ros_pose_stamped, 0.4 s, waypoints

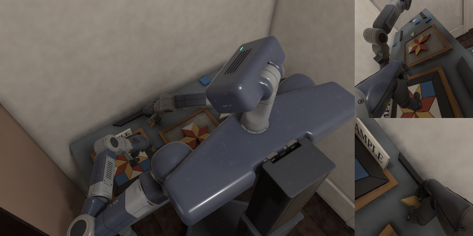R 564 91 3, 0 0 -100, 94 35 0, 17, tips 17 24 106, 17 69 108, 6 44 70, -10 40 63, -21 39 56. L 372 224 86, 0 -1 -100, -26 97 -1, 33, tips 16 -14 108, 16 -80 110, 6 -43 74, -10 -40 66, -22 -39 59. Base. Camera -238 335 1133, 54 -25 -81, -52 -85 -8
right_pose: {position: {x: 0.5641, y: 0.0911, z: 0.0031}, orientation: {x: 0.572, y: 0.820, z: -0.002, w: 0.001}}
right_gripper: {position: 0.0171}
right_thumb: {thumb_x: 0.0168, thumb_y: 0.0242, thumb_z: 0.1063}
right_index: {index_x: 0.0171, index_y: 0.0690, index_z: 0.1075}
right_middle: {middle_x: 0.0062, middle_y: 0.0435, middle_z: 0.0703}
right_ring: {ring_x: -0.0097, ring_y: 0.0403, ring_z: 0.0628}
right_little: {little_x: -0.0207, little_y: 0.0391, little_z: 0.0564}
left_pose: {position: {x: 0.3716, y: 0.2242, z: 0.0861}, orientation: {x: 0.132, y: -0.991, z: 0.003, w: 0.001}}
left_gripper: {position: 0.0330}
left_thumb: {thumb_x: 0.0155, thumb_y: -0.0138, thumb_z: 0.1085}
left_index: {index_x: 0.0159, index_y: -0.0800, index_z: 0.1097}
left_middle: {middle_x: 0.0062, middle_y: -0.0435, middle_z: 0.0742}
left_ring: {ring_x: -0.0096, ring_y: -0.0402, ring_z: 0.0657}
left_little: {little_x: -0.0216, little_y: -0.0394, little_z: 0.0591}
base: {forward: 0.0000, left: 0.0000, turn_left: 0.000}

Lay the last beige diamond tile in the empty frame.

right_pose: {position: {x: 0.5648, y: 0.0910, z: 0.0158}, orientation: {x: 0.572, y: 0.820, z: 0.000, w: -0.003}}
right_gripper: {position: 0.0021}
right_thumb: {thumb_x: 0.0178, thumb_y: 0.0322, thumb_z: 0.1043}
right_index: {index_x: 0.0191, index_y: 0.0600, index_z: 0.1045}
right_middle: {middle_x: 0.0062, middle_y: 0.0436, middle_z: 0.0661}
right_ring: {ring_x: -0.0097, ring_y: 0.0404, ring_z: 0.0587}
right_little: {little_x: -0.0208, little_y: 0.0394, little_z: 0.0537}
left_pose: {position: {x: 0.3716, y: 0.2232, z: 0.0864}, orientation: {x: 0.132, y: -0.991, z: 0.002, w: 0.001}}
left_gripper: {position: 0.0331}
left_thumb: {thumb_x: 0.0155, thumb_y: -0.0137, thumb_z: 0.1085}
left_index: {index_x: 0.0159, index_y: -0.0802, index_z: 0.1097}
left_middle: {middle_x: 0.0062, middle_y: -0.0429, middle_z: 0.0727}
left_ring: {ring_x: -0.0096, ring_y: -0.0402, ring_z: 0.0658}
left_little: {little_x: -0.0212, little_y: -0.0394, little_z: 0.0582}
base: {forward: 0.0003, left: 0.0001, turn_left: 0.000}
